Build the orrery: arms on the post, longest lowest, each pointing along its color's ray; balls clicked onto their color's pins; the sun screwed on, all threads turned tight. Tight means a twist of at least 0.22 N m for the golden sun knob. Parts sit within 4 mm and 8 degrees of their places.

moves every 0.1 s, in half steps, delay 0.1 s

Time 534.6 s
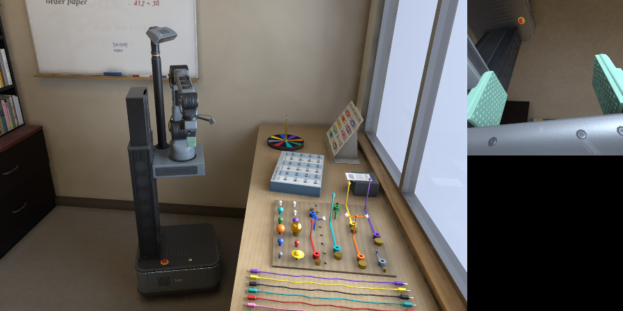C524 R454660649500600500512500401094e432598731

hold
R500496500
R500484500e500484500
R500468500e500466500
R500454500e500456500
R500448500e500456500
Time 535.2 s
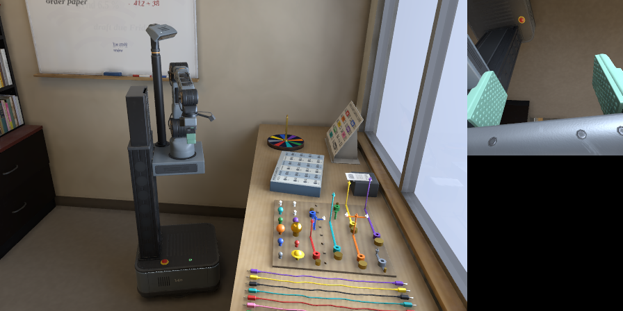C524 R454655649500600500512500401094e432595731

R500448500e500458500
R500454500e500458500
R500460500e500460500
R500460500e500458500
R500460500e500458500
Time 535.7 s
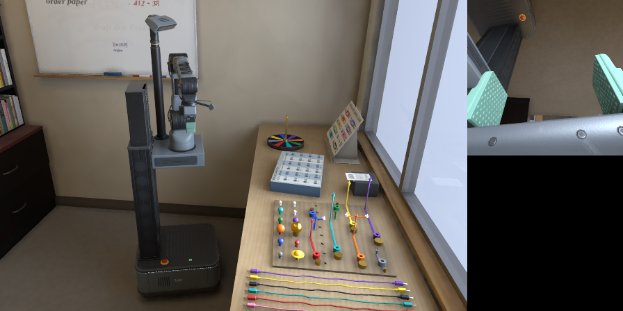C524 R454642649500600500512500401094e432583731

R500460500e500458500
R500462500e500458500
R500470500e502458499
R500484500e502472499
hold
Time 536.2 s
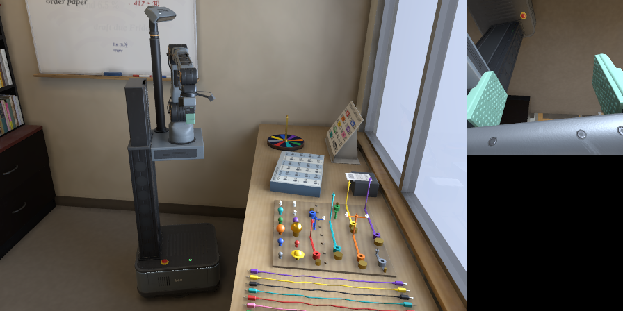C524 R454633649500600500512500401094e432572731

hold
hold
hold
hold
B498500495
B492500485
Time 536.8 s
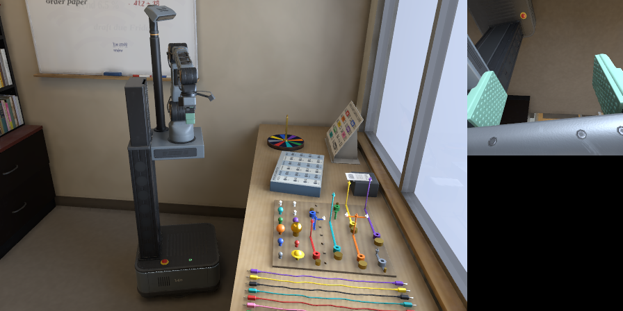C524 R454633649500600500512500401094e432571731

B484500470
B477501455
B471502443
B466502435
B463502432
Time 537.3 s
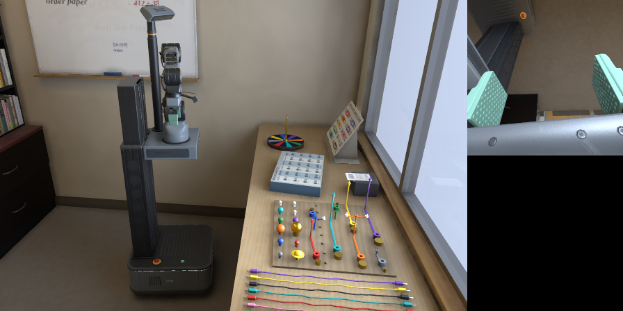C524 R433633644500600500500500400094e422571728

R497500500 B461503427
B460503424
B462503428
B464502434
B467502440
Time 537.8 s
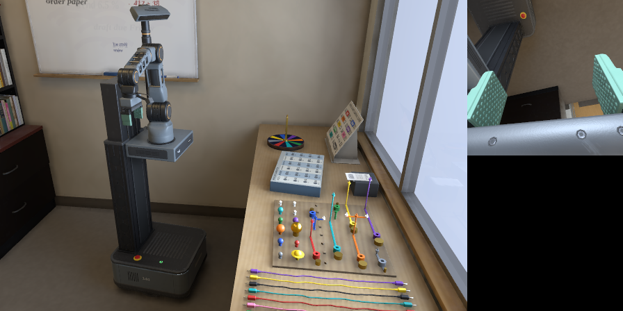C524 R387633643500600500473500404094e399571726

B473502450
R503498500 B480501461
B487501476
R504500499 B494500490
R504500499 B504500491
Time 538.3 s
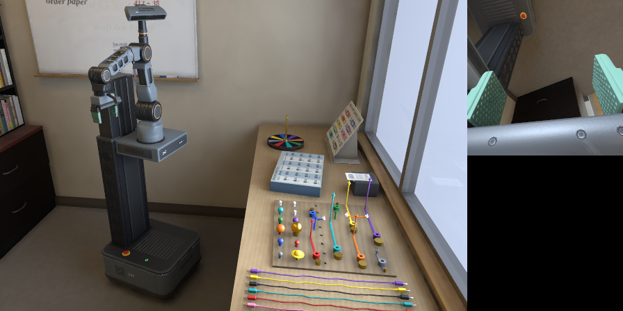C524 R358633649500600500457500410094e384571729

B517500480
R503500497 B530499462
R502500499 B541498445
B549497435
B554497430
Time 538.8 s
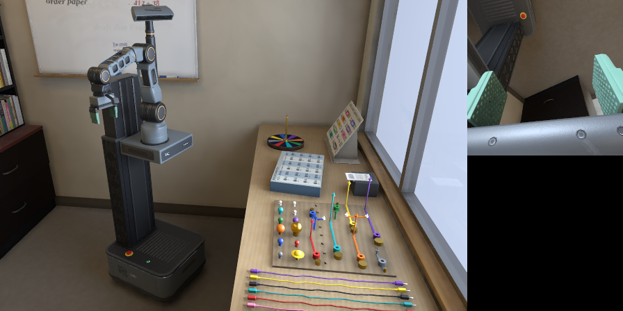C524 R358633646500600500449500414094e392571723

B557496428
B557496427
B554496431
B548497441
B539498453
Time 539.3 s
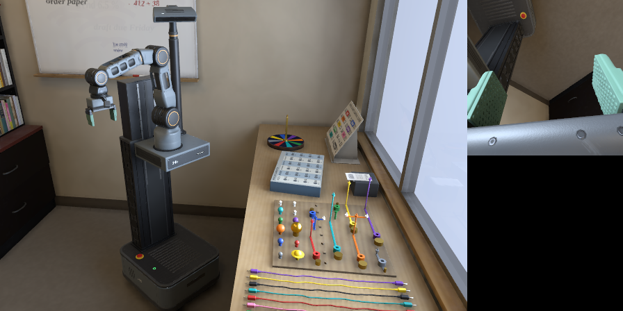C524 R359633637500600500428500431094e411571703

B528499468
B516499482
R500500500 B506499498
B504500511
B510500523
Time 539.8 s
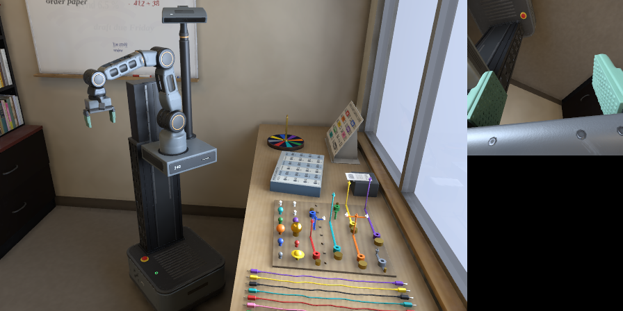C524 R358633632500600500421500439094e418571693

B517500535
B522500545
R502500499 B527501556
B531501565
B535502572
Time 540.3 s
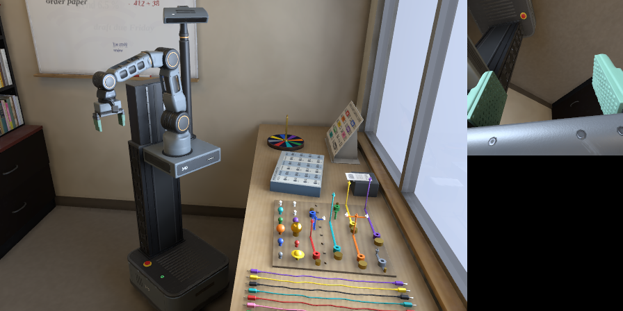C524 R375633619500600500430500429094e426571686

B537502576
B539503580
R503500500 B539503581
B539503581
B539503579
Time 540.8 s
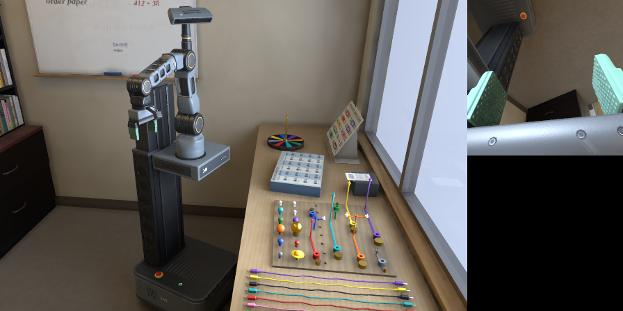C524 R417633597500600500452500412094e447571676

B538503576
B536503570
B531502561
B527502552
R496498501 B522502544
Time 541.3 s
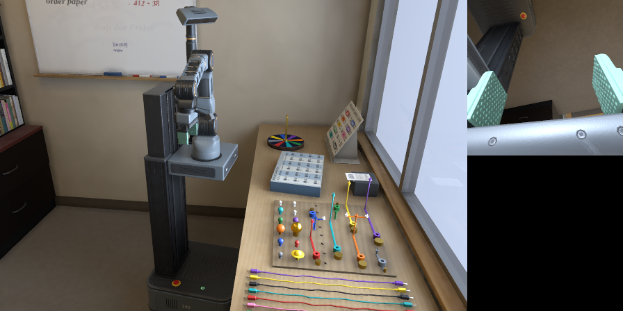C524 R461633589500600500477500403094e469571673

B517501534
B511501521
B506501510
R499500498
hold
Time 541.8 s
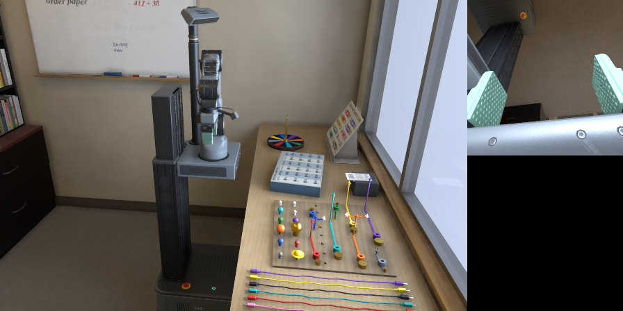C524 R479633589500600500488500401094e478571673

R497500500
hold
hold
R512494508500500500460 B500500500
R528488518500500500460
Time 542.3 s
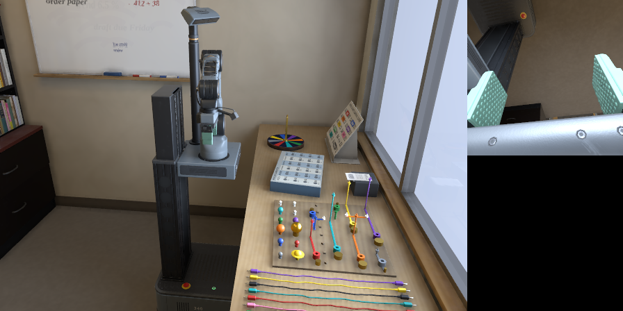C524 R479633589500600500488500401094e478571673

R555490537499500498460
R580496551
R597500562499502496500
R608506569498502491460
R615508573497502487460
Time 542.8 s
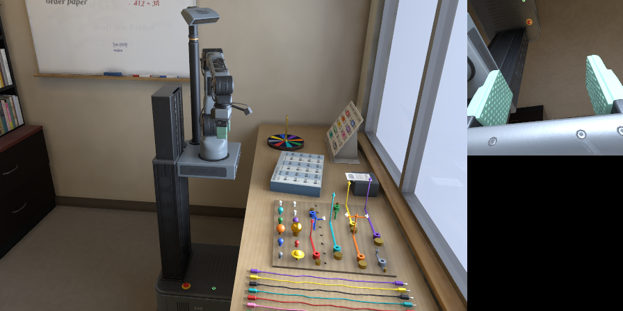C524 R495631599501600499488499401076e478570682

R616510572498504486500
R618512571497504484500
R618512571497504484500
R619510567497504481500
R623510558497504481500
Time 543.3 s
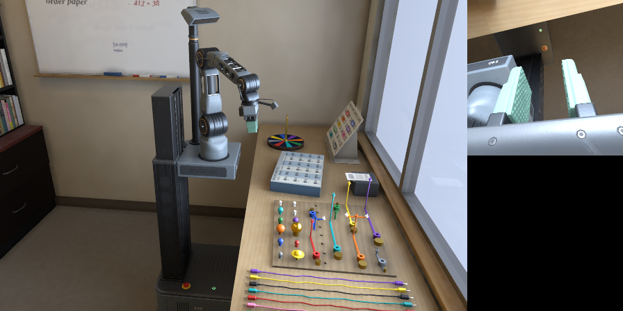C524 R526634618513599495484497401036e472571690

R629512548497504481500
R630512536499504483500
R634512523499504483500
R638512511496504483500
R638512499496504483500
